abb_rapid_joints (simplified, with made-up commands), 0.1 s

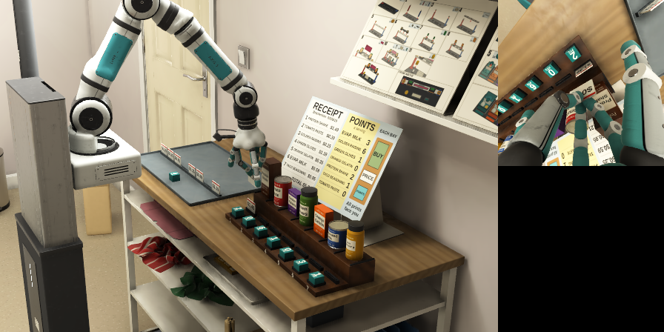R joints 20 20 120 4 34 -21, 511 -148 169, 11 1 -99, 99 -4 11, 1, tips 0 -7 147, 91 -29 145, 7 8 148, -5 7 149, -89 -29 144. Torso joints 779. Base. Camera -550 -1974 1003, 46 81 -36, 87 -50 0
MoveAbsJ [19.6,20.1,119.9,4.4,34.1,-21.0], v10, fine, tool0;
g_MoveTo 1.2;
Set_thumb [0.0,-7.1,146.9];
Set_index [90.9,-29.2,144.8];
Set_middle [6.7,7.5,147.7];
Set_ring [-5.5,6.7,149.2];
Set_little [-89.2,-29.1,144.5];
Set_torso [779.1];
Set_base [0.0,0.0,0.0];

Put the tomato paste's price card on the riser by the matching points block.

MoveAbsJ [23.9,23.5,117.2,4.2,33.1,-24.7], v300, fine, tool0;
g_MoveTo 0.0;
Set_thumb [0.0,1.8,141.6];
Set_index [90.0,-29.1,144.7];
Set_middle [0.7,1.5,142.7];
Set_ring [2.5,-4.3,142.2];
Set_little [-89.2,-29.1,145.5];
Set_base [0.0,0.2,0.0];
